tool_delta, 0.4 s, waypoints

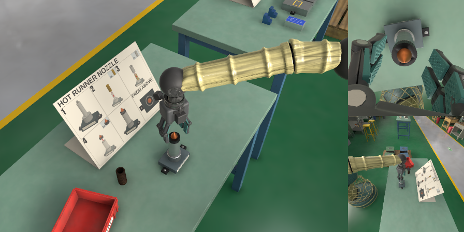R 0 893 711, 0 100 2, 86 -1 51, 66. Camera 1067, 0 75 66, 100 0 0

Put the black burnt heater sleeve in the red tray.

R499484459502507462500
